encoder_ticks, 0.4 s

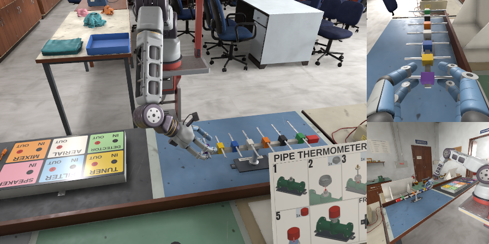R joints 12 60 80 56 68 -48, 846 64 76, -1 78 -62, 100 1 -1, 42, tips 18 -29 147, 18 29 147, -18 28 146, -18 -28 146. Torso joints 538. Base. Camera 1507 -142 681, -80 14 -59, 18 98 0
2180,2735,2960,2680,2820,1506,42,18,-29,147,18,29,147,-18,28,146,-18,-28,146,538,0,0,2048

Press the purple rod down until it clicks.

2185,2711,2965,2670,2835,1522,42,18,-29,147,18,29,146,-18,29,146,-18,-29,146,538,0,0,2048
